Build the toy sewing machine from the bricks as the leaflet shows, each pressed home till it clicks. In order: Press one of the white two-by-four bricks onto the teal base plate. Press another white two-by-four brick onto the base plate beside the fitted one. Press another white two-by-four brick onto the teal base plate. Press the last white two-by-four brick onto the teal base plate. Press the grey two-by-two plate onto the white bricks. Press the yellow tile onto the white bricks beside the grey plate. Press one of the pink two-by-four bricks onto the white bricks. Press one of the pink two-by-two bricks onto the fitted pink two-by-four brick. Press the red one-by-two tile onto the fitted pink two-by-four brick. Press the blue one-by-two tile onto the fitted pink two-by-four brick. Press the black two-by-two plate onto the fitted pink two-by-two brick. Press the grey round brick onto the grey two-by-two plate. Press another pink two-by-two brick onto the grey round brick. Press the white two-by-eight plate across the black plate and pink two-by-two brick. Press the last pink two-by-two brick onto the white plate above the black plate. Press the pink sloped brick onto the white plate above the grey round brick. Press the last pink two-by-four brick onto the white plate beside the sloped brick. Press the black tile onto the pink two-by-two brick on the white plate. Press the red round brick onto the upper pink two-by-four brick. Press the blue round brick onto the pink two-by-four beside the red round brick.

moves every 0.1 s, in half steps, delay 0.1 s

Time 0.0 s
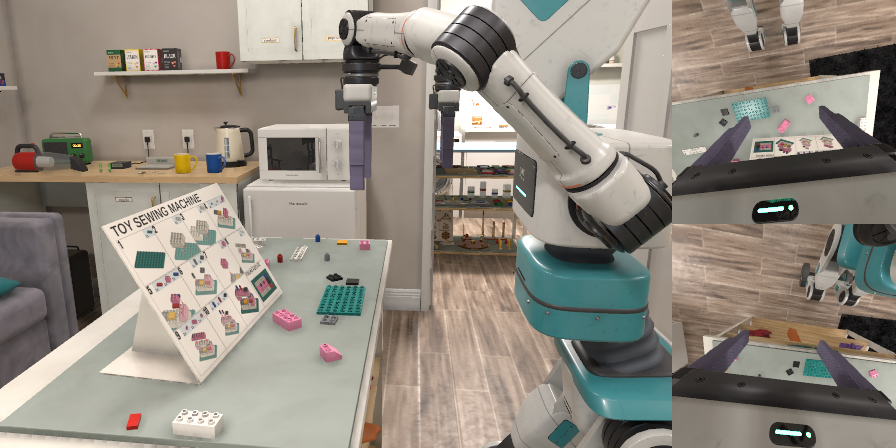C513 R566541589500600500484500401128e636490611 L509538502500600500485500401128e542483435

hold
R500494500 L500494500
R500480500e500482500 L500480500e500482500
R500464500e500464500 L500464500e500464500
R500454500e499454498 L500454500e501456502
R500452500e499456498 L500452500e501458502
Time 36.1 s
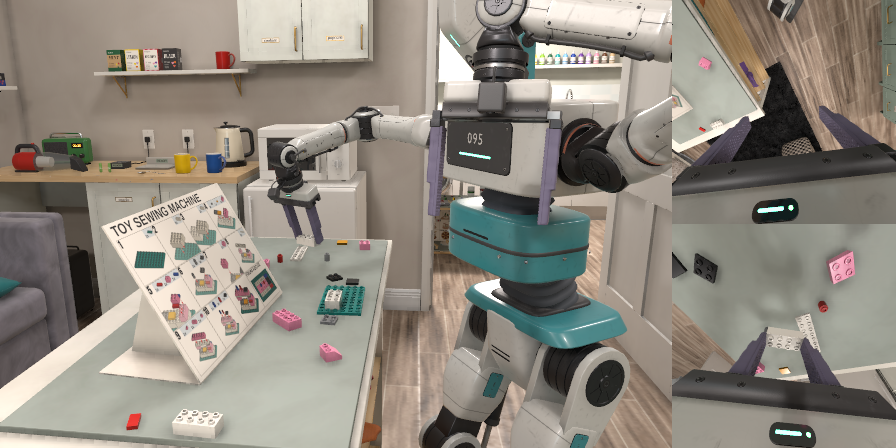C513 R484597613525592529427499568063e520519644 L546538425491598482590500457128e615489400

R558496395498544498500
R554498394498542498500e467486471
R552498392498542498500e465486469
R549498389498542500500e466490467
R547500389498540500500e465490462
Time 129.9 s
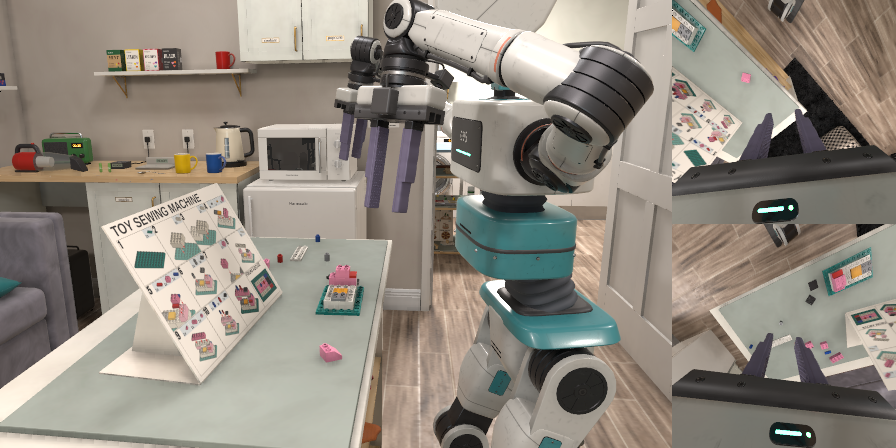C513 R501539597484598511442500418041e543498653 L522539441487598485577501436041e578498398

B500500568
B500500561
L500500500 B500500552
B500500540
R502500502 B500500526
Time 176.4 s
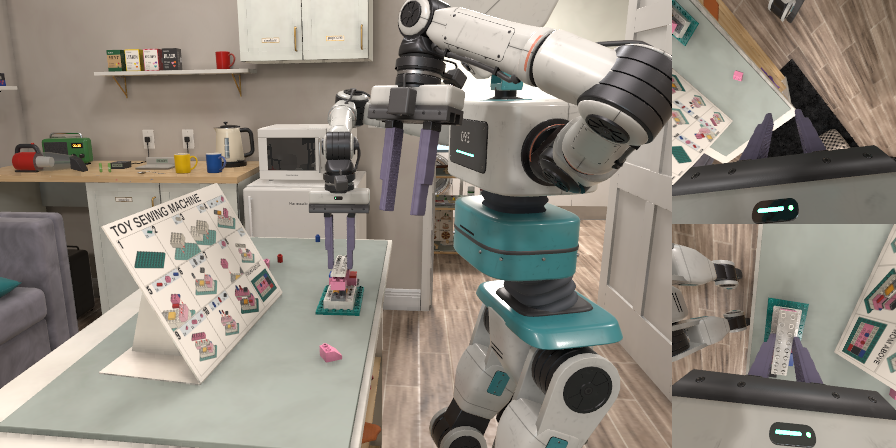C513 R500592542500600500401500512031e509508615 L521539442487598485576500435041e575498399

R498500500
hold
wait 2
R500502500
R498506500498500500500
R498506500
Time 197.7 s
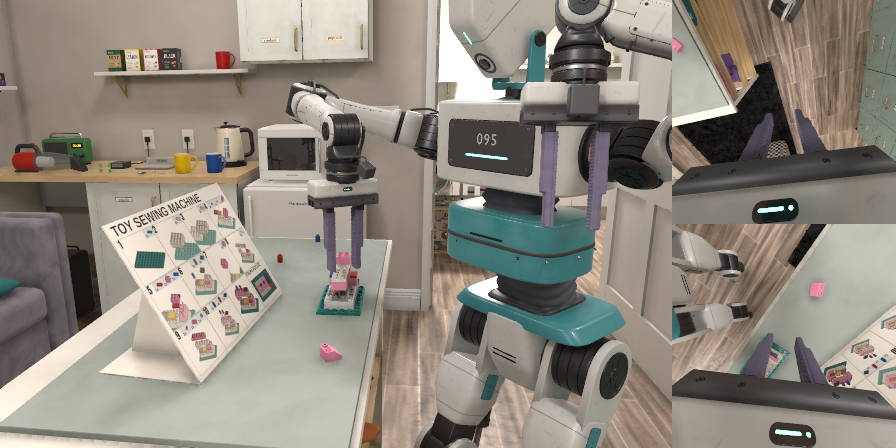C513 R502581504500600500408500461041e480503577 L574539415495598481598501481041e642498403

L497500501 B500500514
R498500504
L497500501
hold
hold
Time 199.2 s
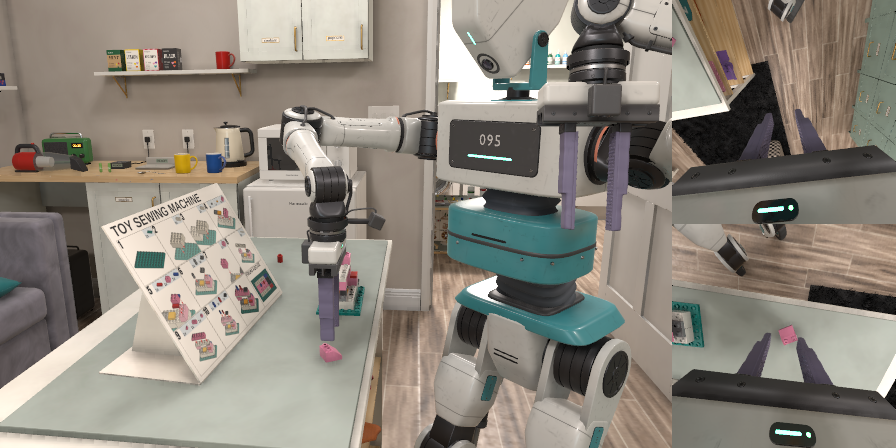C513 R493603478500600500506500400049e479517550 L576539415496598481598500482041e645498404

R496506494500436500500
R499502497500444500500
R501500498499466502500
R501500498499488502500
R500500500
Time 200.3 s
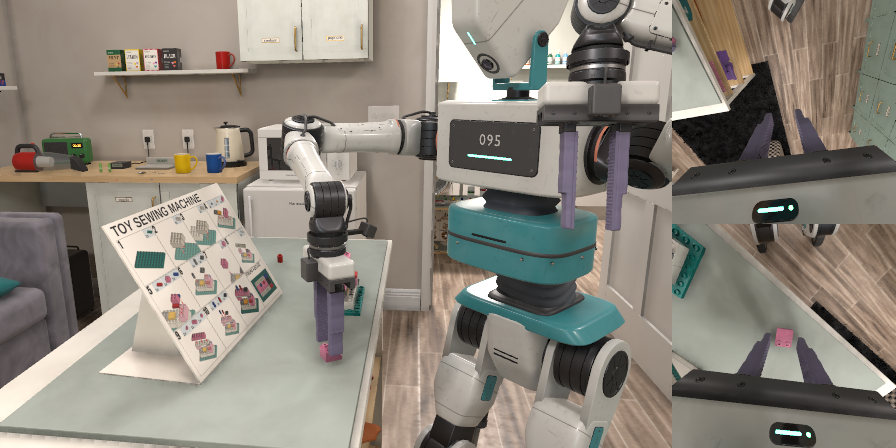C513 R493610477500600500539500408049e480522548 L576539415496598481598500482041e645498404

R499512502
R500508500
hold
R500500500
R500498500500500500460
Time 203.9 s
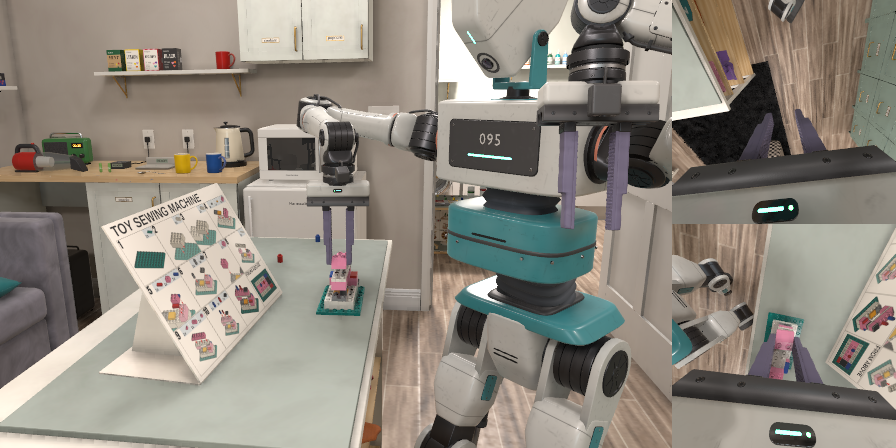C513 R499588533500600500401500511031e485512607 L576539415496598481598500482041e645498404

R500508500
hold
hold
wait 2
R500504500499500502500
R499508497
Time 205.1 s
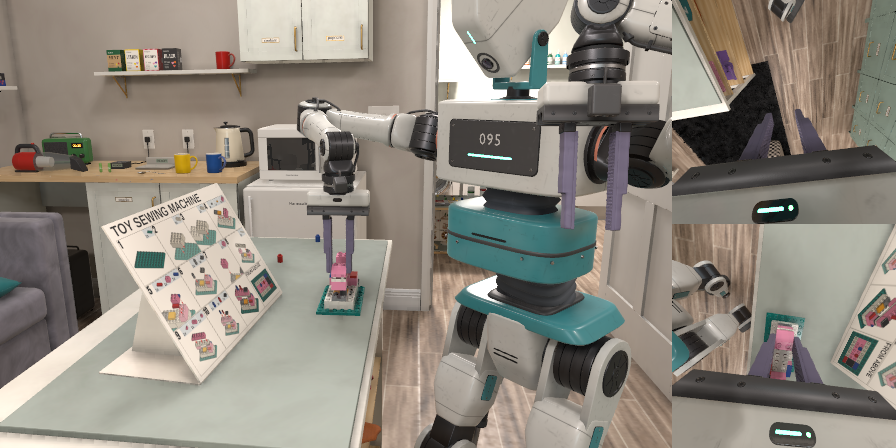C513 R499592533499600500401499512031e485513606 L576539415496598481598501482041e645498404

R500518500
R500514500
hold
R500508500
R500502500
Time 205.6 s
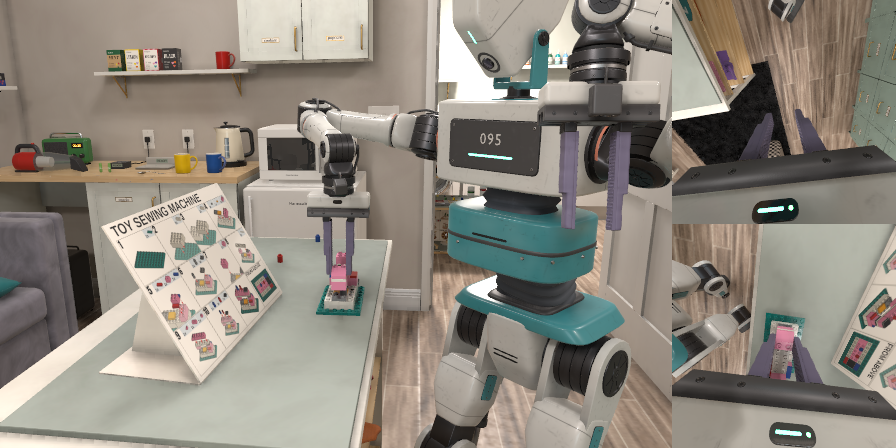C513 R499592533499600500401499512031e485513606 L576539415496598481598501482041e645498404

hold
hold
R500502500498500499510
hold
R500502500500500500500
hold
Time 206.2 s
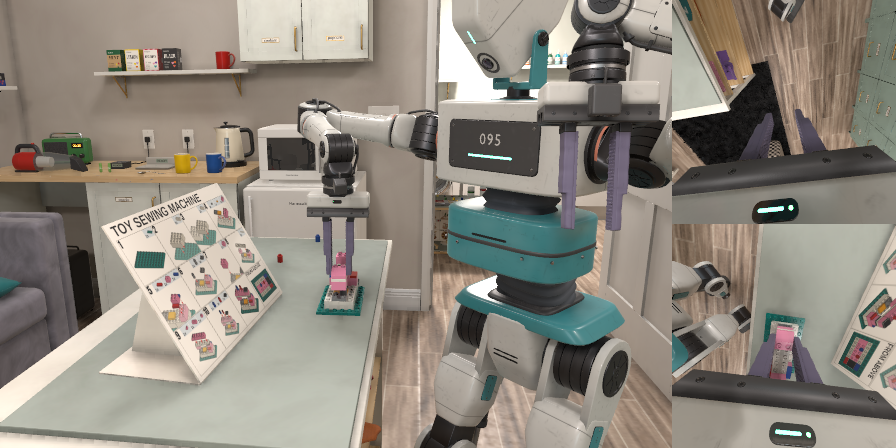C513 R499592533500600499401500512031e485513606 L576539415496598481598500482041e645498404

hold
hold
R500494500
R500474500
R495452502500504500508
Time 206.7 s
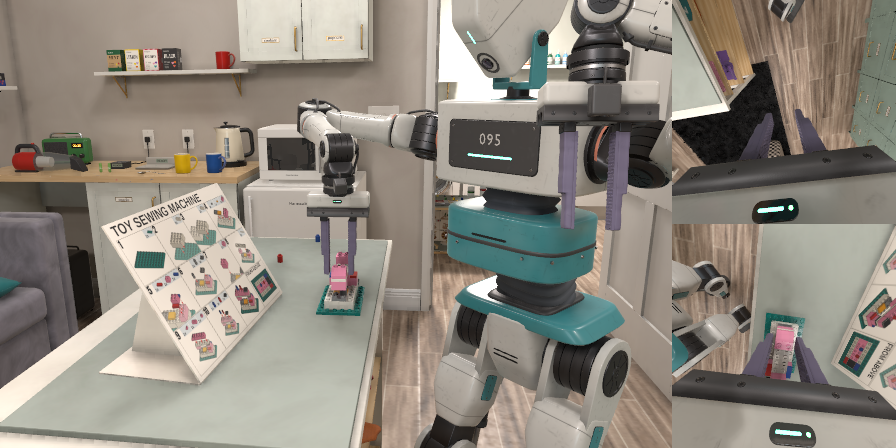C513 R499590533500600500401500512041e485513607 L576539415496598481598500482041e645498404

R473440513500522500500e516482526
R451440531500542500500
R431458553500552500500
R423482569501558498500
R424500581501562498500
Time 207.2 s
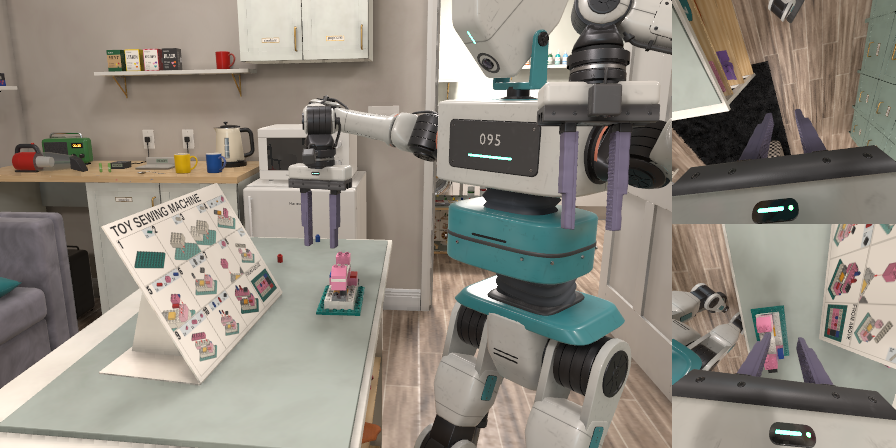C513 R485578544500600499412501548049e493514619 L576539415496598481598500482041e645498404

R430508586502564501500
R437514591502568501500
R440518593502572501500
R446524596502574501500
R450526596502576501500
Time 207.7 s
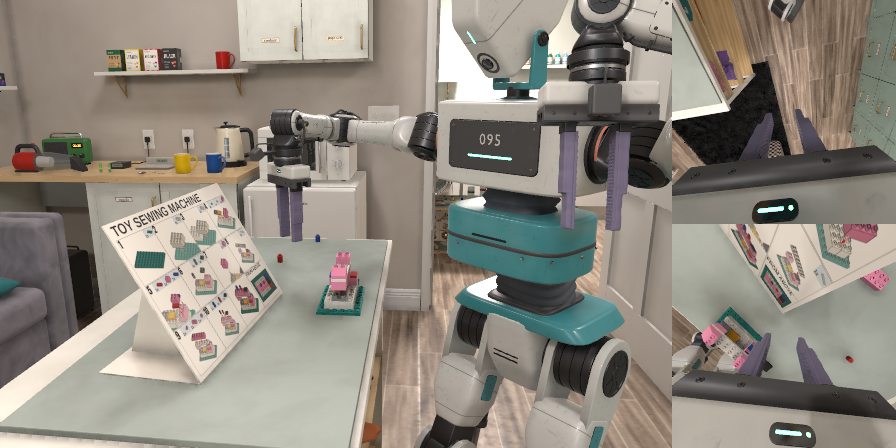C513 R467583571501600499466501594049e506524633 L576539415496598481598501482041e645498404

R450528596502580501500e542526528
R448530595502582501500e534524521
R444532590502580501500e522516513
R437536582502578501500e505504503
R424538563502576501500e483492489
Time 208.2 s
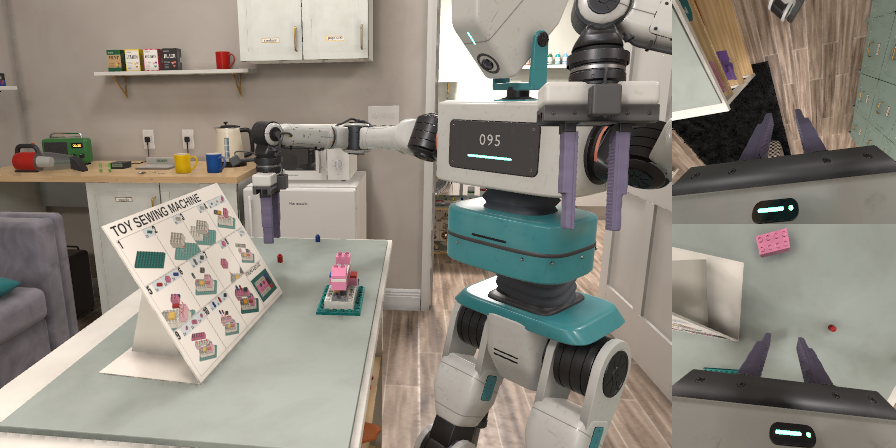C513 R453590593501600499533501594049e513529638 L576539415496598481598501482041e645498404

R412538543502574501500
R402534514504572502500
R395530486504568502500
R398526463501564503500
R406522451501560503500
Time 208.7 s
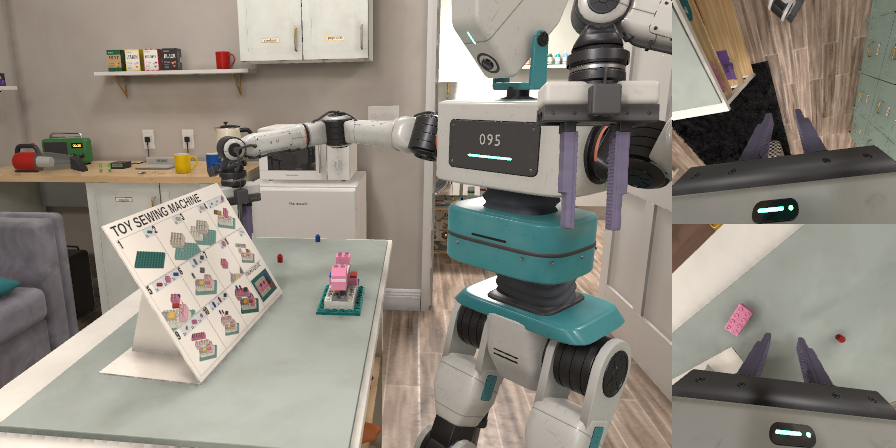C513 R425600595501600500588499548049e496521624 L576539415496598480598501482041e645498404

R418518450501556503500e434484409
R434516454501552503500e448490416
R453512463501536503500
R470510474499518502500
R483508485499506502500
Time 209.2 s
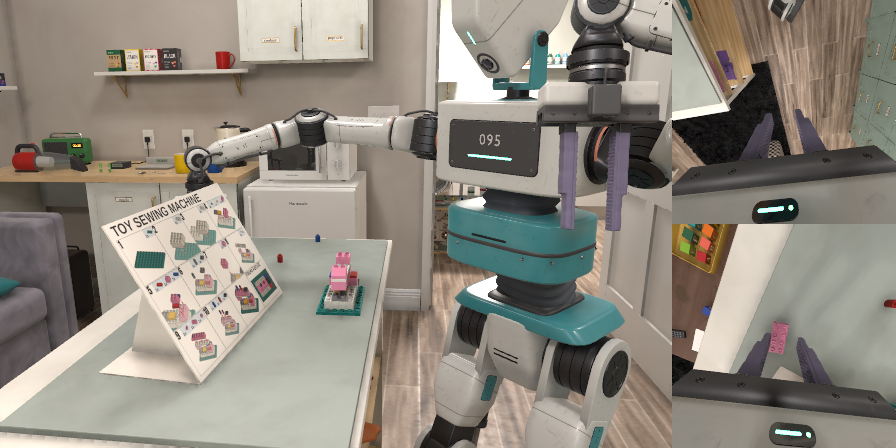C513 R412603586501600500599499516049e483519604 L576539415496598481598500482041e645498404

R492506494
hold
R499500497500500500500
hold
hold
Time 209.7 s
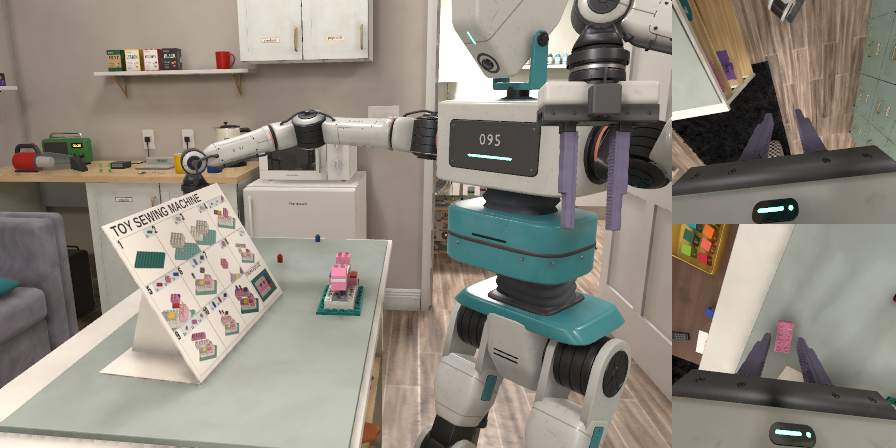C513 R411604585500600500599500515049e482520602 L576539415496598481598500482041e645498404

hold
R500520500
R501538498
R501536498
R498524499
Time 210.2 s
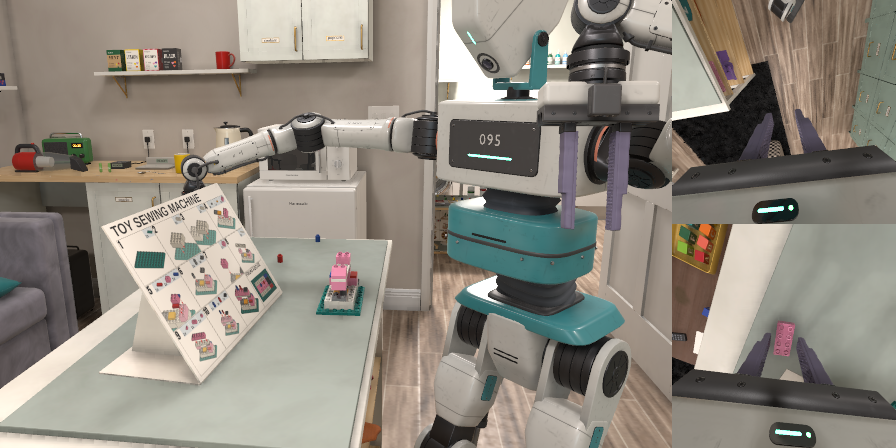C513 R411610585500600500599500516049e482522601 L576539415496598481598500482041e645498404

R499512502
R500506500
hold
hold
R500500500500502500460
R500500500500502500460
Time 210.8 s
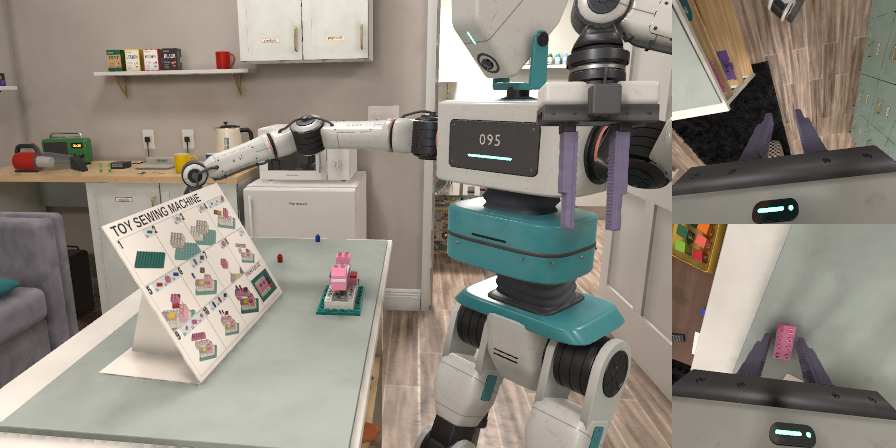C513 R411612585500600500599500515049e482523601 L576539415496598481598500482041e645498404

R500500500500500500460
hold
R500500500500500500460
R500500500500500500490
R500500500500500500490
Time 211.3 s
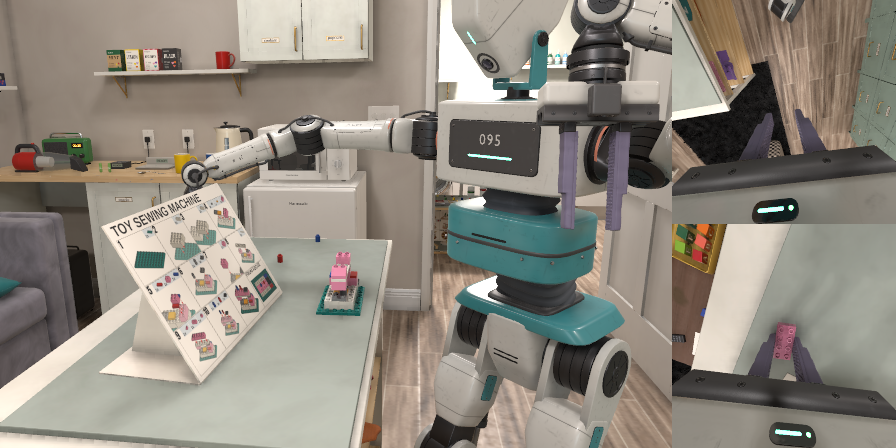C513 R411612585500600500599500515031e482523601 L576539415496598481598500482041e645498404

R500500500500500500490
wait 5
R505478503500498500500
R515454510500494500500
R541446525500476500500
R569452537500458500500
R586462543498450499500
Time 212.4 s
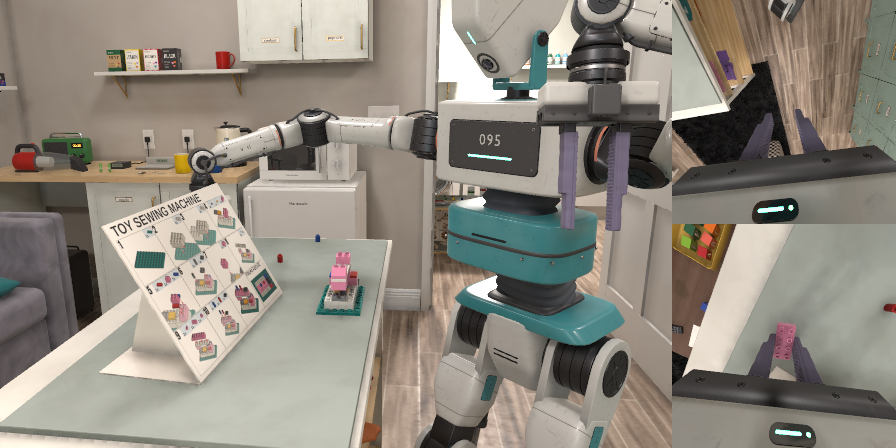C513 R420602590499600500595501532031e489519615 L576539415496598481598500482041e645498404

R596472541499448497500
R603480531501444498500
R606482519501442498500
R606480499501442498500
R601476477499440497500
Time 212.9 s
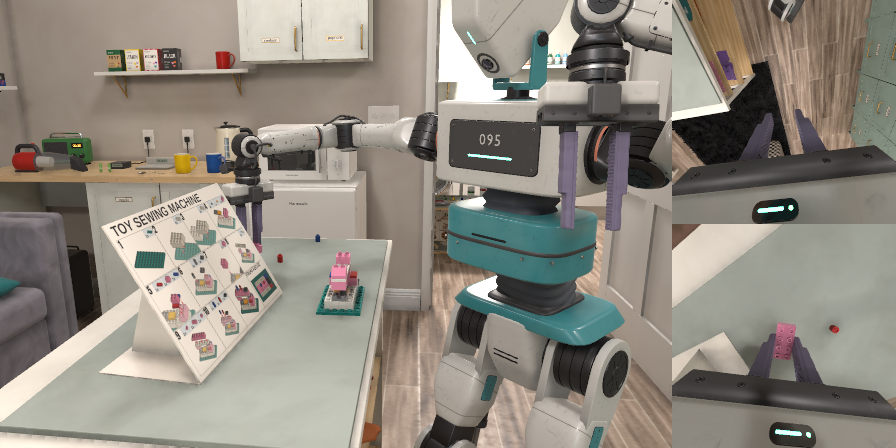C513 R447595596498600500566501575031e511528637 L576539415496598481598500482041e645498404

R589474451500436496500e531520518
R577474431502432496500e505508503
R564474416502430496500e482492491
R557474408499428497500
R550474404499426497500
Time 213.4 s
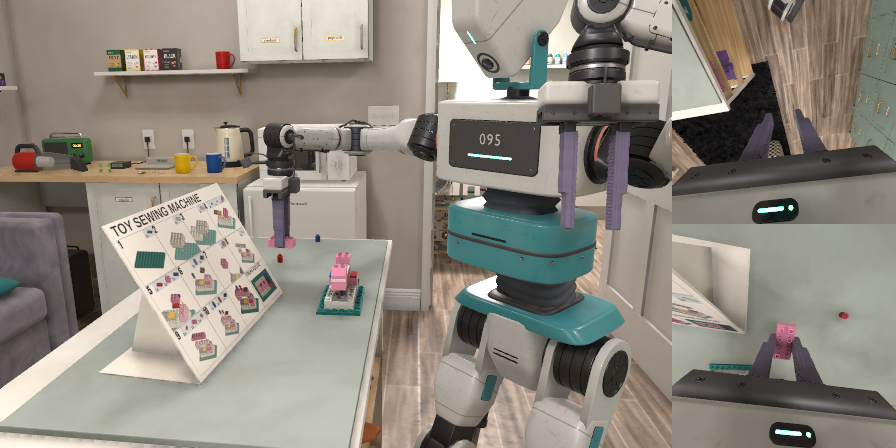C513 R468587575499600500502500600031e512529637 L576539415496598481598500482041e645498404

R545472402499426497500
R541472400499426497500
R541474400498424499500
R540476402498424499500
R540476402498426499500e443444425
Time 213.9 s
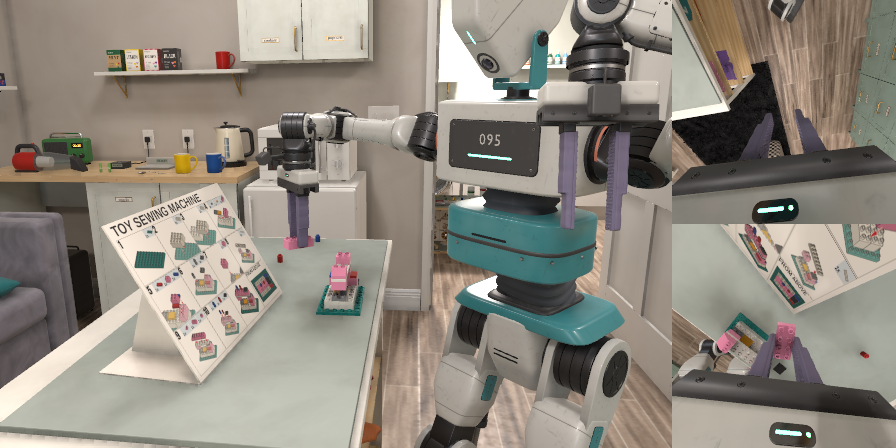C513 R478581551500600500442500581031e496517623 L576539415496598480598500482041e645498404

R540476402500428500500e447440418
R540476402500428500500
R543478401499430497500
R543478401498432499500
R545480402498436499500
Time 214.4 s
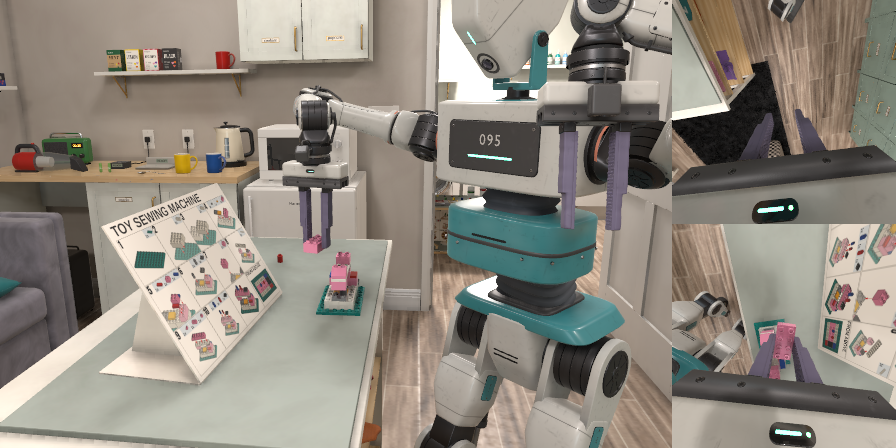C513 R491574521499600501402499521031e483504598 L576539415496598480598500482041e645498404

R545482402498438499500e481468399
R546484402498440499500e489472396
R548486403498442499500e495478397
R550490404498444499500
R552494405498446499500
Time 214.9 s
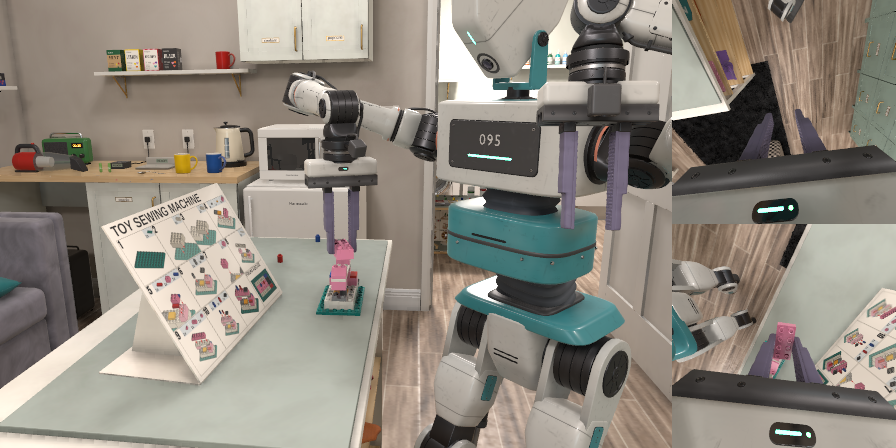C513 R503570497500600501404500471031e481497568 L576539415496598480598500482041e645498404

R553498406498448499500
R554506409498452499500
R551516416497466501500
R545526431497480501500
R533534452
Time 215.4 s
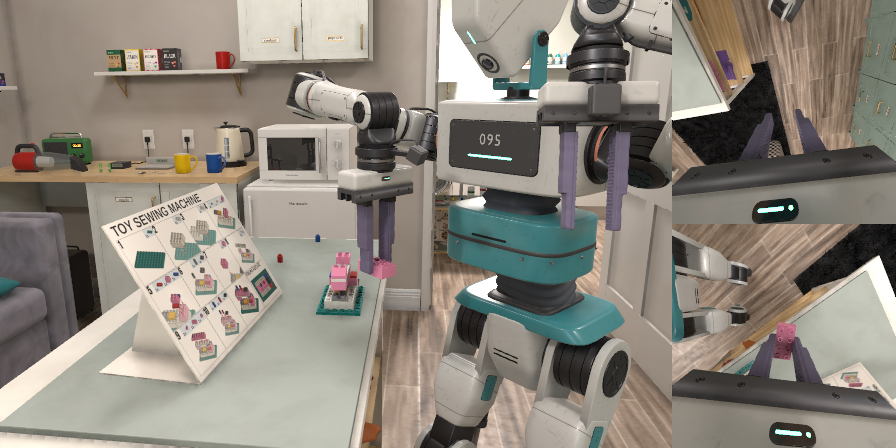C513 R517573474500600501421500438031e486499542 L576539415496598480598500482041e645498404

R519538471e512512468
R509530487
R502518496
R500508500
hold
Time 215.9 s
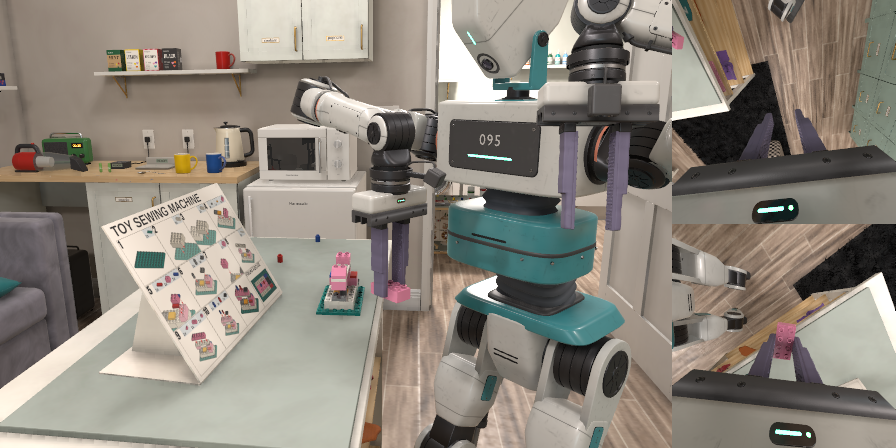C513 R520580470500600500422500438031e488502537 L576539415496598481598500482041e645498404

R500500500
hold
B500500499
B500500494
B500500484
B500500472
R499500502 L497500501 B500500461
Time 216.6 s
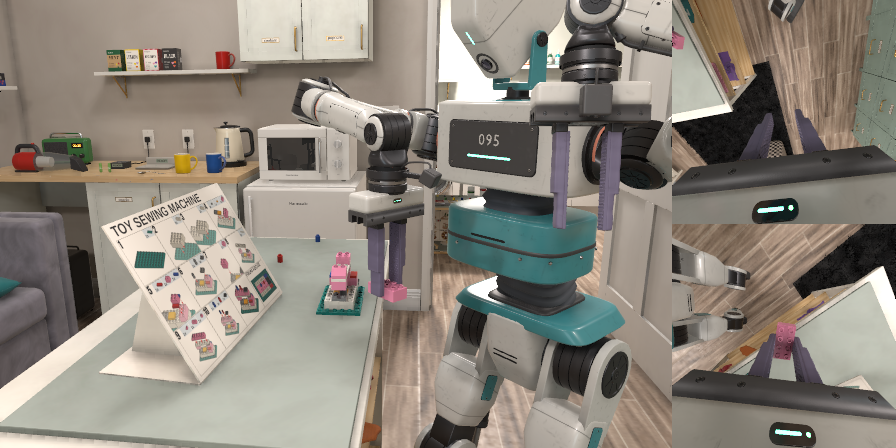C513 R517580474500600500419500441031e488502542 L570539416495598481597501478041e639498402

R498500504 B500500452
B500500443
B500500435
L497500501 B500500429
B500500425
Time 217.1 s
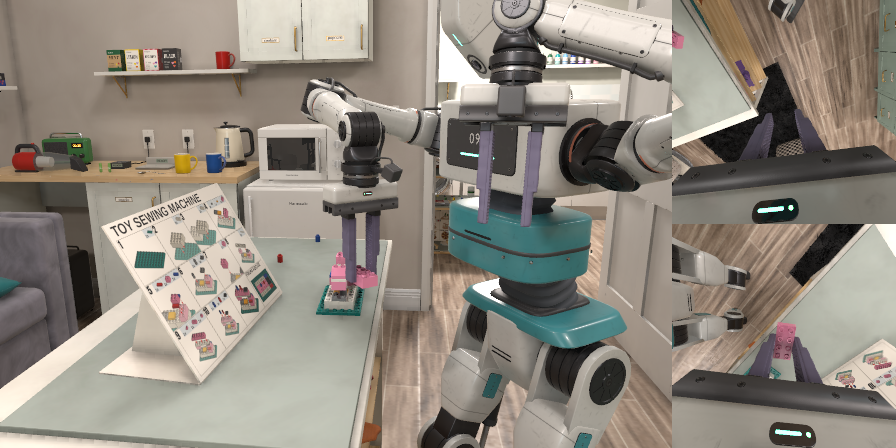C513 R506580494500600500408500461031e493502567 L545539425491598482590500457041e609498397

B500500423
B500500422
B500500423
B500500425
B500500430
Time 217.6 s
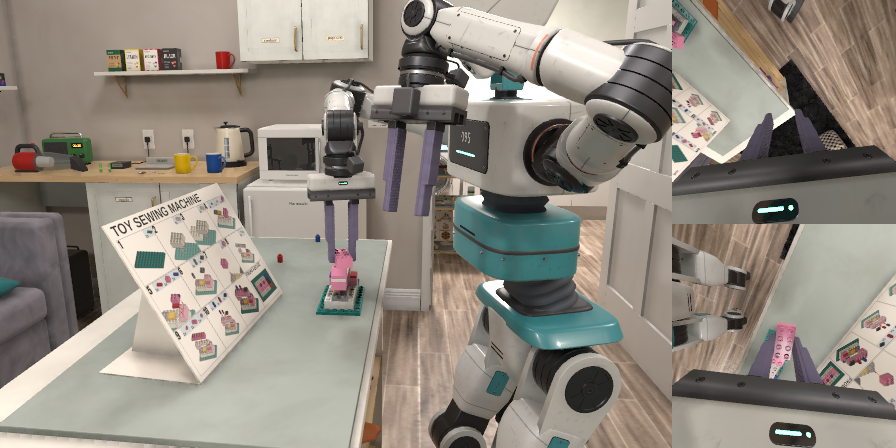C513 R499580523500600500401500489031e508502597 L517539446487598486574500432041e570498400

R500500500 B500500436
B500500444
B500500453
L501500498 B500500463
B500500473
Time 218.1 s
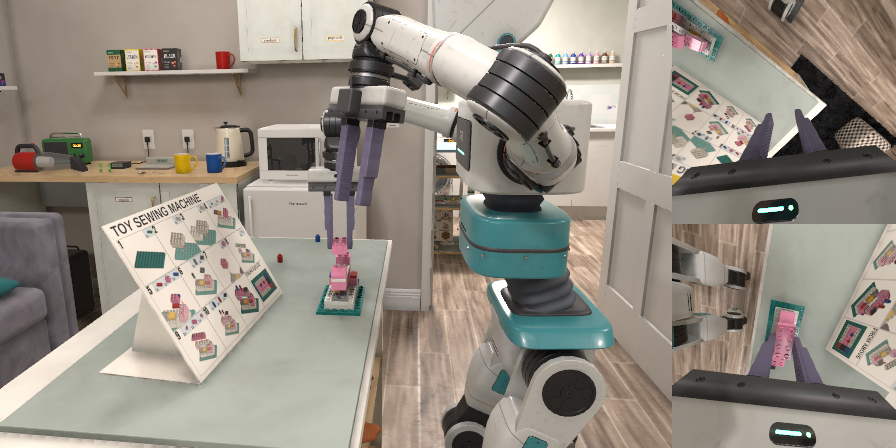C513 R500580543500600500400500509031e523502614 L502539464484598489559500419041e544498408

R499500498 B500500484
L501500497
R499500498
hold
hold
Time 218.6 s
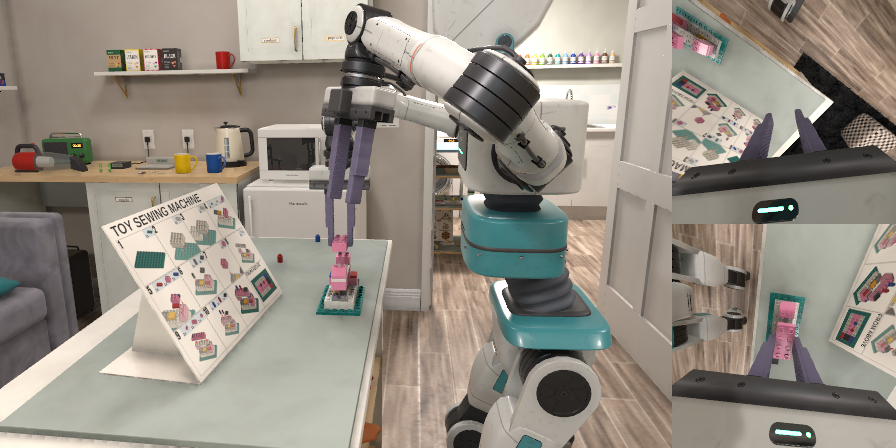C513 R500580545500600500401500512031e525502615 L500539466483598489556500417041e541498410

hold
R501514497
R501528496
R501528496
R499516498
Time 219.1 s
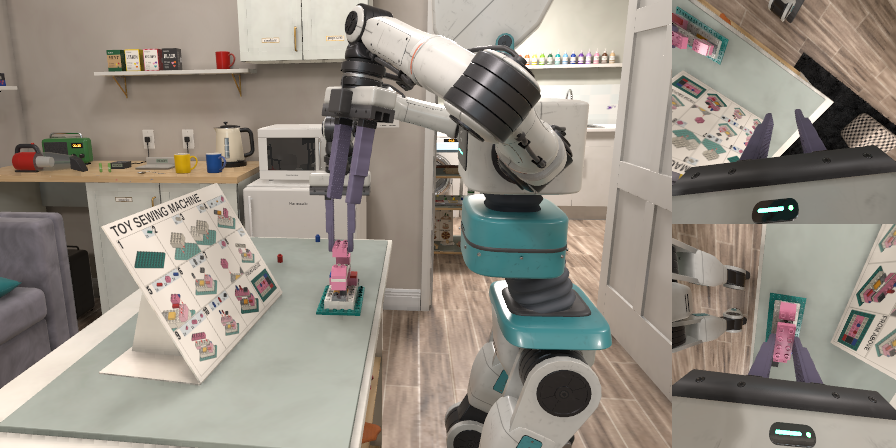C513 R500584545500600500401500512031e525504614 L500539466483598489556500417041e541498410

R500506500
R500502500
hold
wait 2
R500522500
R498540501
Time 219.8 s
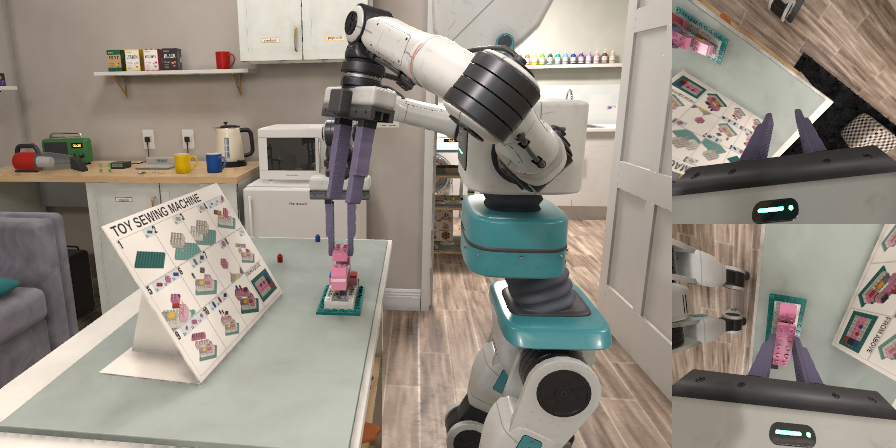C513 R500587545500600500401500512031e524505614 L500539466483598489556500417041e541498410

R498534501
R500514500
R502508499
R500510500
R500514500
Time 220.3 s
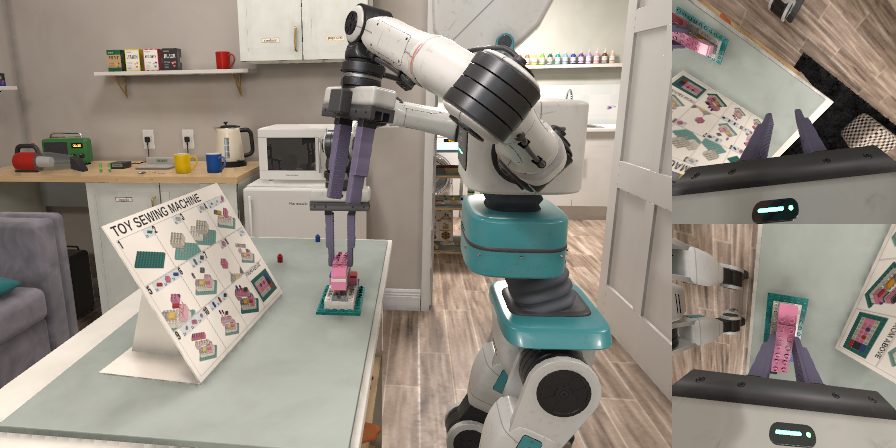C513 R500591545500600500401500512031e524508614 L500539466483598489556500417041e541498410

R500518500
R500524500
R500528500
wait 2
R500520500
R500512500
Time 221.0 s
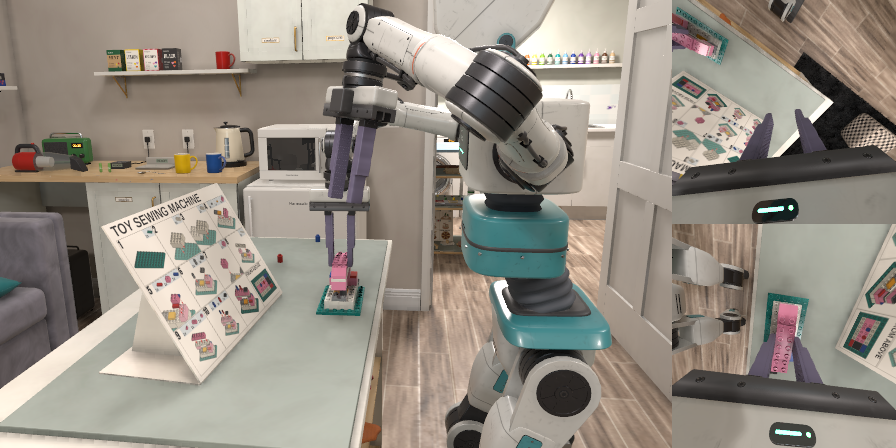C513 R500591545500600500401500512031e523508614 L501539466483598489556501417041e541498410

R500510500
hold
hold
hold
R500502500
R500496500
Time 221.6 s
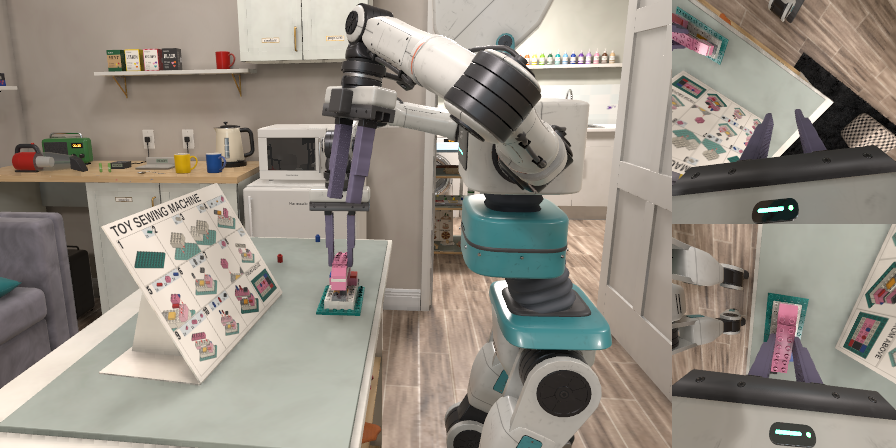C513 R500591545500600500401500512031e524508614 L500539466483598489556500417041e541498410

R502494499499500503500
hold
R502500499
R500504500
R500510500
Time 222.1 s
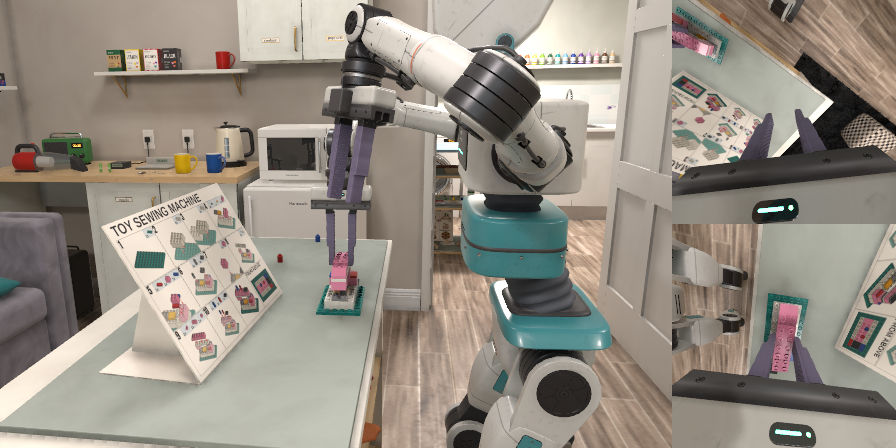C513 R500591545499600499401499512031e524507615 L500539466483598489556500417041e541498410

R500512500
R500512500
R500516500
R500522500
R500526500
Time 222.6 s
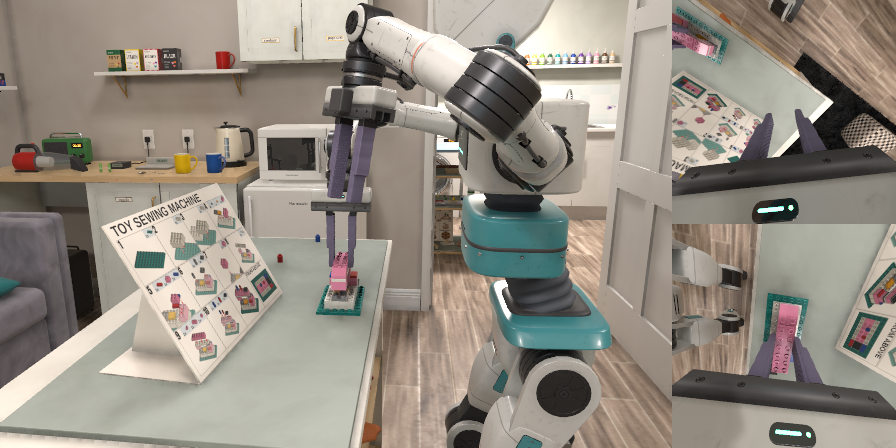C513 R500592545498600500401499512031e524508614 L500538466483598489556501417041e541498410

hold
hold
R500512500
R500504500
R500502500
hold
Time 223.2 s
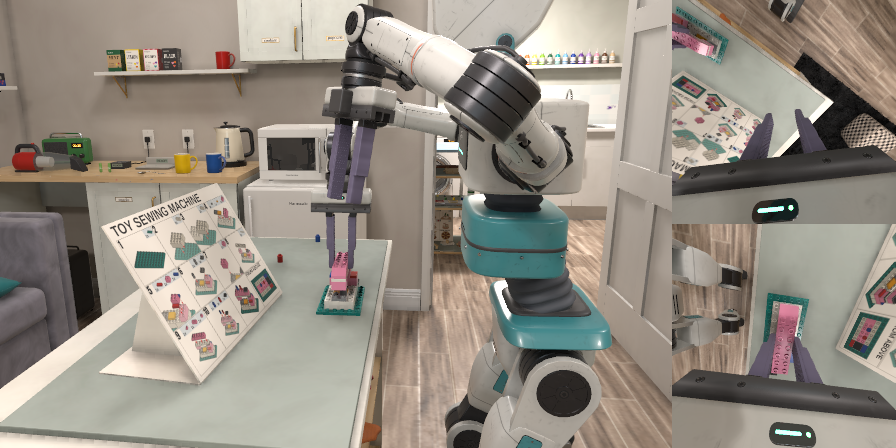C513 R500592545499600500401499512031e524508614 L500539466483598489556500417041e541498410

hold
hold
R500502500500500500510
R500502500500500500509
hold
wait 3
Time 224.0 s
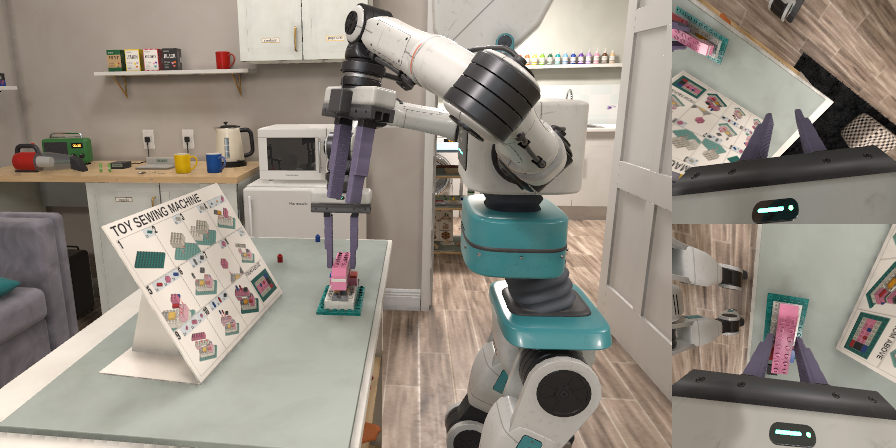C513 R500593545499600500401499512040e524508614 L500539466483598489556500417041e541498410

R500496500
R500472500
R500452500
R500464500
R500488500
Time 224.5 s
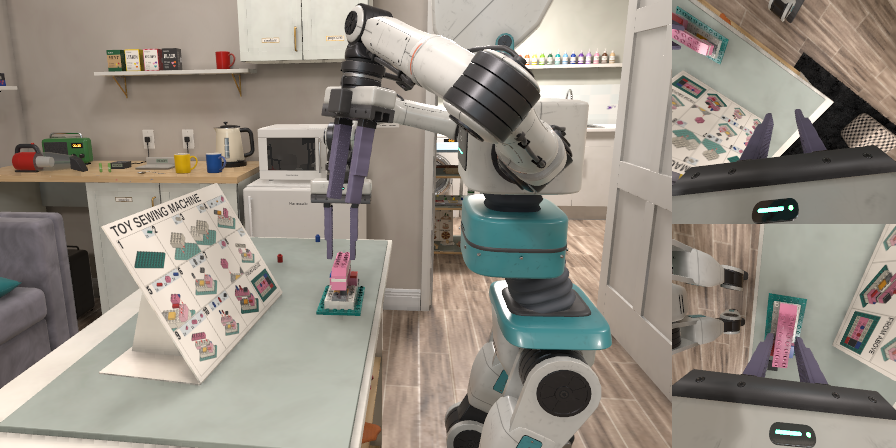C513 R500586545499600500401499512040e525505615 L500539466483598489556500417041e541498410

hold
R500500500499500498473
hold
hold
hold
